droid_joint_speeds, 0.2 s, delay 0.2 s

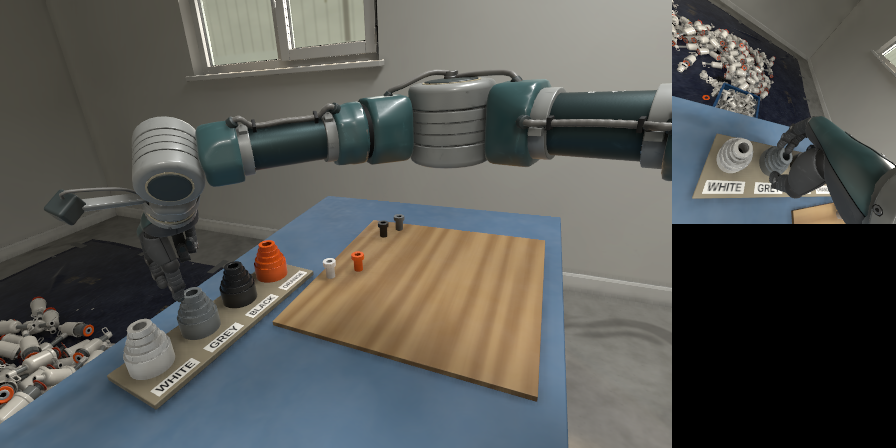R joints 89 36 -90 64 54 -76 72, 733 -278 127, 0 -1 -100, 77 -64 1, 36, tips 15 22 124, 24 72 126, 6 73 125, -10 40 66, -22 39 59. Torso joints 633. Base. Camera 376 124 406, 23 -89 -40, -97 -22 -9

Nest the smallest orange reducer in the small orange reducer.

[-0.05, 0.59, 0.07, 0.55, -0.05, -0.17, 0.19, 0.70, -0.005, -0.010, 0.004, 0.005, 0.004, 0.004, 0.000, 0.002, 0.004, -0.005, 0.000, -0.001, -0.001, -0.001, 0.005, 0.000, 0.000, 0.000, 0.00]
